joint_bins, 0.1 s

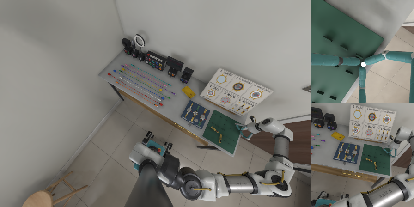R joints 105 66 -115 56 -77 77 -99, 595 -579 -15, 0 0 -100, -5 -100 0, 11, tips 0 -12 167, 10 6 167, -11 6 168. Torso joints 254. Base. Camera 135 17 952, 31 18 -93, 49 -87 -1

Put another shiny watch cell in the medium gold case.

128 128 128 128 128 128 128 11 128 127 128 129 128 127 128 129 127 128 128 128 128
